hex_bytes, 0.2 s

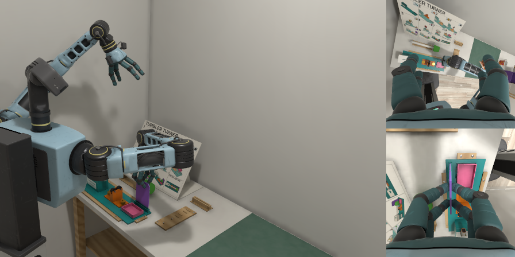R -169 784 1351, -5 100 -4, -69 -6 -72, 0, tips 19 -7 130, 19 7 131, -19 7 131, -19 -7 131. L -253 330 1437, 47 87 16, 81 -36 -47, 112, tips 19 66 131, 19 -66 131, -19 -66 131, -19 66 131. Base. Camera 1697, 2 35 94, 100 -7 0

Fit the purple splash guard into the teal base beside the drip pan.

7FF8247E285C7F6801FFF800800800800800800800800800800800800800800800800800800000800800800800800800800800800800800800800800800
